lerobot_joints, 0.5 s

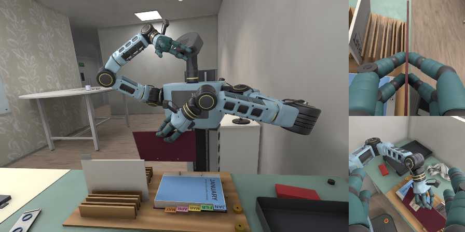R joints 121 39 -43 121 -69 79 -52, 257 2 523, 42 76 -49, 90 -44 9, 112, tips 19 -66 131, 19 66 131, -19 66 131, -19 -66 131. L joints 75 50 -66 123 -75 59 -84, 391 -6 219, 1 -76 -65, -89 -30 34, 0, tips 18 6 130, 19 -6 131, -19 -7 130, -19 6 130. Torso joints 628. Base. Camera 896 298 438, -87 -43 -24, -43 90 -6
{"right_j1.pos": 121.1, "right_j2.pos": 39.1, "right_j3.pos": -42.7, "right_j4.pos": 120.9, "right_j5.pos": -69.1, "right_j6.pos": 79.4, "right_j7.pos": -52.1, "right_grip.pos": 100, "right_thumb_x.pos": 18.6, "right_thumb_y.pos": -65.9, "right_thumb_z.pos": 131.2, "right_index_x.pos": 18.6, "right_index_y.pos": 65.7, "right_index_z.pos": 131.2, "right_middle_x.pos": -18.6, "right_middle_y.pos": 65.7, "right_middle_z.pos": 131.2, "right_ring_x.pos": -18.6, "right_ring_y.pos": -65.7, "right_ring_z.pos": 131.2, "left_j1.pos": 75.4, "left_j2.pos": 49.8, "left_j3.pos": -65.6, "left_j4.pos": 122.9, "left_j5.pos": -75.0, "left_j6.pos": 58.9, "left_j7.pos": -84.0, "left_grip.pos": 0, "left_thumb_x.pos": 18.4, "left_thumb_y.pos": 6.3, "left_thumb_z.pos": 129.8, "left_index_x.pos": 18.6, "left_index_y.pos": -6.2, "left_index_z.pos": 130.6, "left_middle_x.pos": -18.6, "left_middle_y.pos": -6.6, "left_middle_z.pos": 130.5, "left_ring_x.pos": -18.6, "left_ring_y.pos": 6.0, "left_ring_z.pos": 130.4, "t1.pos": 628.0, "forward.pos": 0.0, "left.pos": 0.0, "turn_left.pos": 0.0}

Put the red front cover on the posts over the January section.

{"right_j1.pos": 121.1, "right_j2.pos": 39.1, "right_j3.pos": -42.8, "right_j4.pos": 120.8, "right_j5.pos": -69.1, "right_j6.pos": 79.4, "right_j7.pos": -52.1, "right_grip.pos": 100, "right_thumb_x.pos": 18.6, "right_thumb_y.pos": -65.8, "right_thumb_z.pos": 131.2, "right_index_x.pos": 18.6, "right_index_y.pos": 65.7, "right_index_z.pos": 131.2, "right_middle_x.pos": -18.6, "right_middle_y.pos": 65.7, "right_middle_z.pos": 131.2, "right_ring_x.pos": -18.6, "right_ring_y.pos": -65.7, "right_ring_z.pos": 131.2, "left_j1.pos": 61.7, "left_j2.pos": 56.3, "left_j3.pos": -60.4, "left_j4.pos": 99.3, "left_j5.pos": -44.4, "left_j6.pos": 75.7, "left_j7.pos": -105.7, "left_grip.pos": 0, "left_thumb_x.pos": 18.4, "left_thumb_y.pos": -17.1, "left_thumb_z.pos": 114.1, "left_index_x.pos": 18.6, "left_index_y.pos": 28.7, "left_index_z.pos": 103.3, "left_middle_x.pos": -18.6, "left_middle_y.pos": 28.5, "left_middle_z.pos": 103.1, "left_ring_x.pos": -18.6, "left_ring_y.pos": -28.2, "left_ring_z.pos": 104.0, "t1.pos": 628.1, "forward.pos": -0.1, "left.pos": -0.1, "turn_left.pos": 0.0}
